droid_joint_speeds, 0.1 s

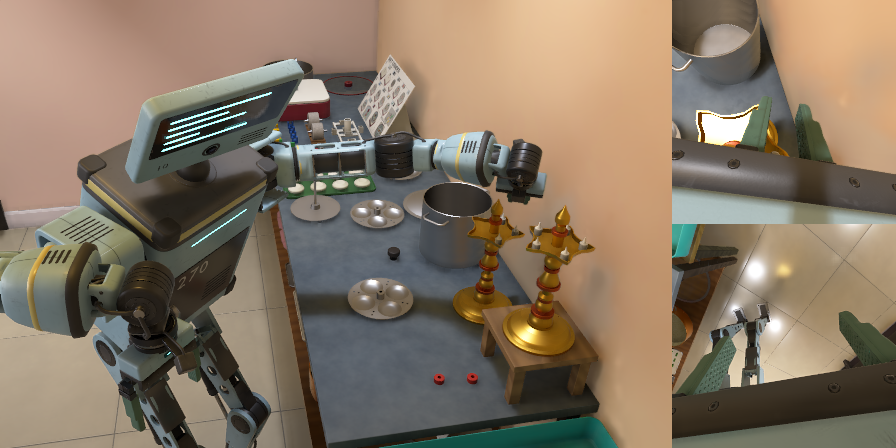R joints 16 122 21 118 123 -85 35, 373 -375 382, 0 0 -100, 0 -100 0, 110. L joints 118 41 -83 37 -134 103 93, 591 625 325, -16 59 -79, 97 26 0, 27. Torso joints 437. Base. Camera 994 -837 1169, -46 71 -54, 84 55 0

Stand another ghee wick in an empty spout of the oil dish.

[0.00, 0.00, 0.00, 0.00, 0.00, 0.00, 0.00, 0.00, -0.07, 0.83, 0.10, 1.08, 0.14, 0.28, 0.12, 0.76, 0.000, 0.000, 0.000, 0.00]
